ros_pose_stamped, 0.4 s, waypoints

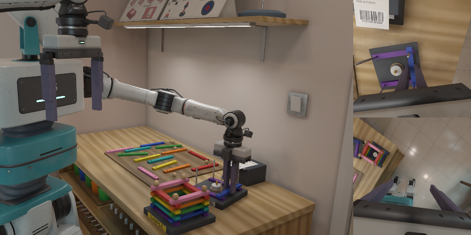R 356 -110 405, 0 0 -100, 0 -100 0, 128. L 544 440 45, 0 0 -100, 98 -22 0, 17. Base. Camera 925 -667 572, -47 85 -23, 87 49 3
right_pose: {position: {x: 0.3557, y: -0.1099, z: 0.4055}, orientation: {x: -1.000, y: 0.000, z: 0.000, w: 0.001}}
right_gripper: {position: 0.1280}
left_pose: {position: {x: 0.5439, y: 0.4404, z: 0.0449}, orientation: {x: -0.780, y: -0.626, z: 0.001, w: 0.001}}
left_gripper: {position: 0.0170}
base: {forward: 0.0000, left: 0.0000, turn_left: 0.000}

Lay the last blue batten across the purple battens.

right_pose: {position: {x: 0.3561, y: -0.1098, z: 0.4054}, orientation: {x: -1.000, y: 0.000, z: 0.000, w: 0.000}}
left_pose: {position: {x: 0.5440, y: 0.4405, z: 0.0486}, orientation: {x: -0.780, y: -0.626, z: 0.001, w: 0.001}}
left_gripper: {position: 0.0320}
